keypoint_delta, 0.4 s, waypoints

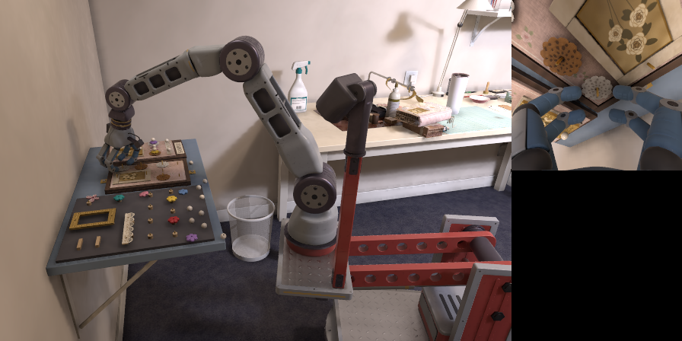R -447 541 1130, -23 97 11, -46 -1 -89, 40, tips 19 -27 130, 18 29 131, -18 25 130, -18 -24 130. Base. Camera 1382, 0 44 90, 100 0 0

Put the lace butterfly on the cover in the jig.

R499476488491499494505499497t500501500i500497500m500501500r500500500 B500500500
